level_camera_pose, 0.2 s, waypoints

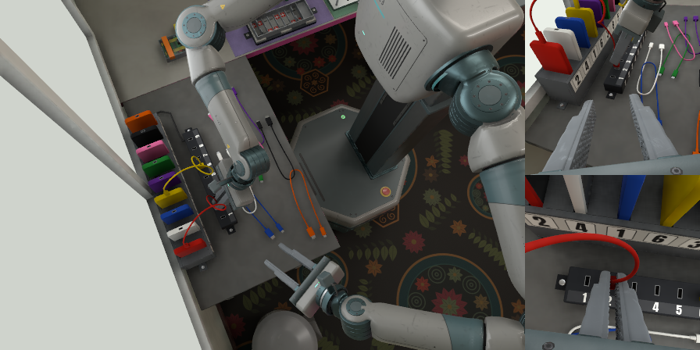R -129 1154 266, -40 90 -18, -40 0 91, 8. L 36 1039 103, -62 57 53, 65 0 76, 44. Base. Camera 1226, 0 96 29, 100 0 0
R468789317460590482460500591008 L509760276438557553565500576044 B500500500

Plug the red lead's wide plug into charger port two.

R468791317460590483460500591000
